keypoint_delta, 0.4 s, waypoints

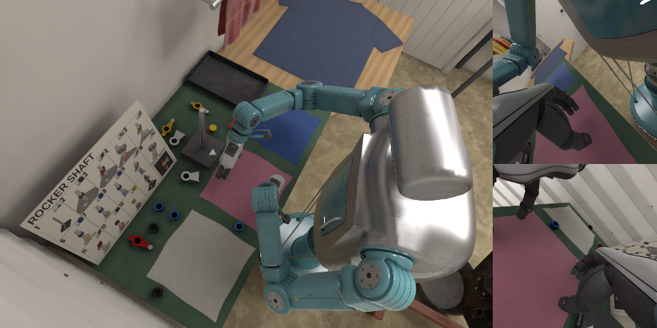R 45 965 442, -5 100 2, -48 0 -88, 50, tips 15 15 124, 21 79 125, 4 79 125. L 192 965 356, -5 100 2, -48 -1 -88, 50, tips 15 -14 124, 21 -79 125, 4 -80 125. Base. Camera 1012, 10 90 43, 99 -11 0

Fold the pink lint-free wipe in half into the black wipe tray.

R499531501503501504499501496t500500500i500500500m500501500 L501532498498500496502500504t500500500i500499500m500500500
